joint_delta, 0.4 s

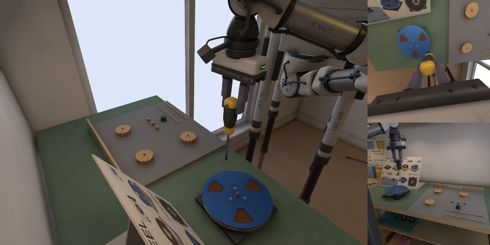R joints -49 112 62 103 60 109 -54, 646 -65 272, 0 -1 -100, -19 -98 1, 31. Torso joints 547. Camera 1074 124 520, -66 -52 -55, -61 79 -1

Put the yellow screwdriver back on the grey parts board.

R604467468563470459603496
